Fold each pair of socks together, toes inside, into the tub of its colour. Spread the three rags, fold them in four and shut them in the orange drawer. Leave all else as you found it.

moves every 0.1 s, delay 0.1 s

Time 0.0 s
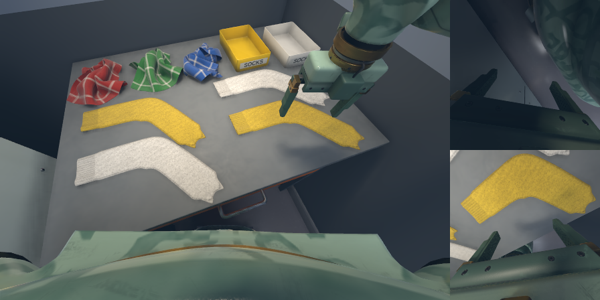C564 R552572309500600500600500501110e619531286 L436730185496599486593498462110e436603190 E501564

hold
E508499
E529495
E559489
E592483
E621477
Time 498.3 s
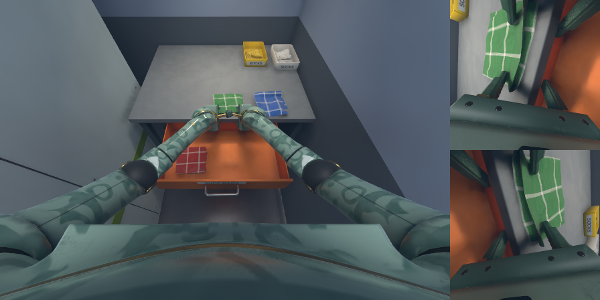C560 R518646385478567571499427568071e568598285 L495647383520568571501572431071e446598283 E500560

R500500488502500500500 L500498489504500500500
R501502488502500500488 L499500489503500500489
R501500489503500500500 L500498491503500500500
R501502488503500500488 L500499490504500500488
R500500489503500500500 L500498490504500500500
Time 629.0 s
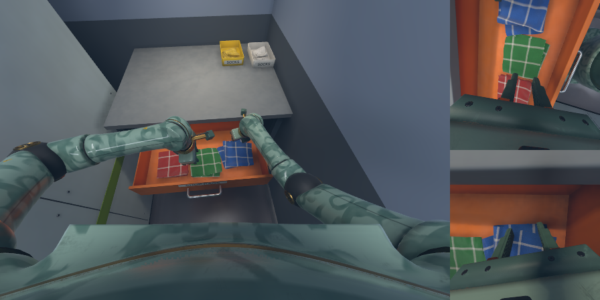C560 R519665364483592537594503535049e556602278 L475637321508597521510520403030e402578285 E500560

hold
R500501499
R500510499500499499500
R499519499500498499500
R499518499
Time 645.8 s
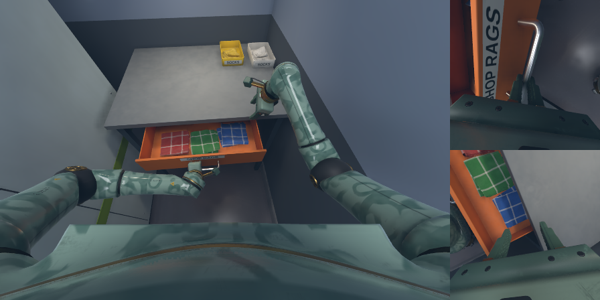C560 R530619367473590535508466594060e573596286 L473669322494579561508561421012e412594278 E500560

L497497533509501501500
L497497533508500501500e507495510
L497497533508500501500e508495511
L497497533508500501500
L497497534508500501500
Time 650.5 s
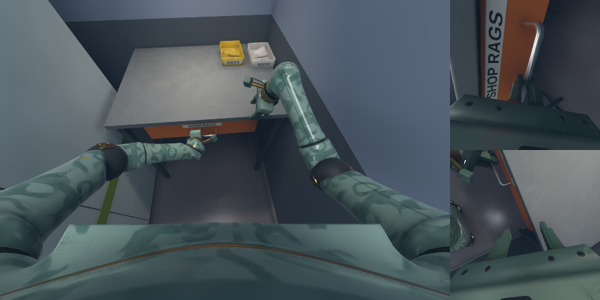C560 R530619367473590535508466594060e573596286 L468668370493563578507578438012e429588291 E500560

L500500501500500501505
hold
hold
L500499499501500500517
hold
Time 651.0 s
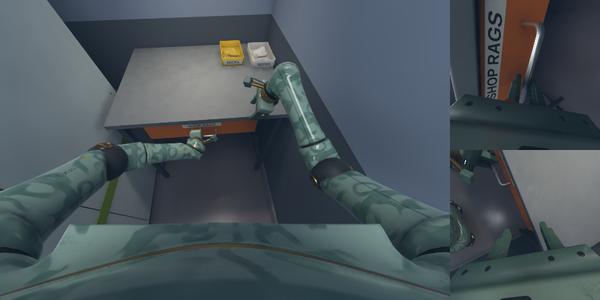C560 R530619367473590534508467594060e573596286 L468668369492563578506578438019e429589291 E500560

hold
hold
L500498498
L500494492
L501488484
L502481476e476494498
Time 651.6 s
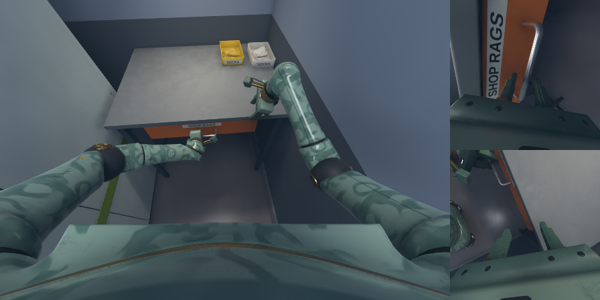C560 R530619367473590534508467594060e573596286 L468667367492562578506578438034e427589290 E500560

L502476472499500499507
L500475471497501499500
L497475472494502498506
L492475472493503497500
L488473472492503497507
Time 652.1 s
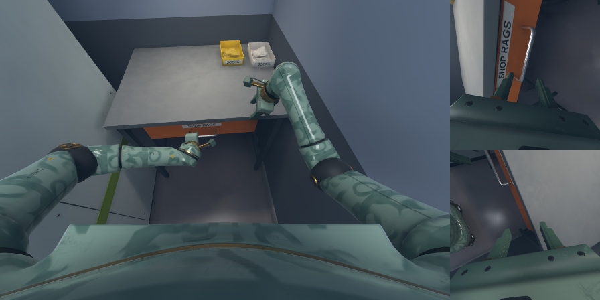C560 R530618367473590534508467594060e573596286 L468654352495567574507574433047e413584288 E500560

L482471470492502497500e463477491
L478470470492502497506e462473489
L474469469492502497500
L474469470492502497500
L483480481
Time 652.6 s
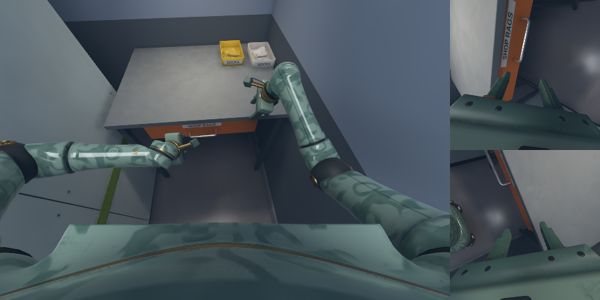C560 R530619367473590534508467594060e573596286 L457639336503577564508564423060e394573282 E500560

L494492493498501499500
L500499500
hold
hold
hold
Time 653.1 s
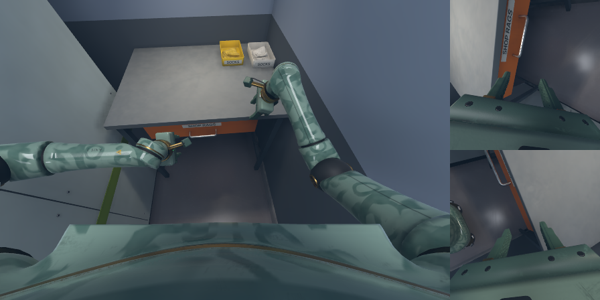C560 R530619367473590534508467594060e573596286 L455635333505579562508561421060e387568278 E500560

hold
hold
hold
hold
hold
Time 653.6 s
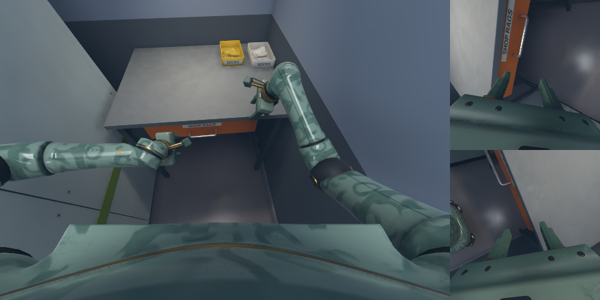C560 R530619367473590534508467594060e573596286 L455635333505579562508561421060e388568278 E500560

hold
hold
hold
hold
hold
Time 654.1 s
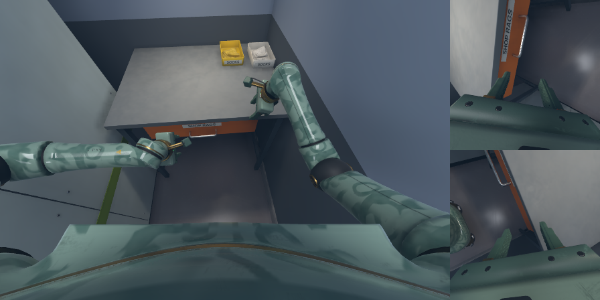C560 R530619367473590534508467594060e573596286 L455635333505579562508561421060e388568278 E500560

done
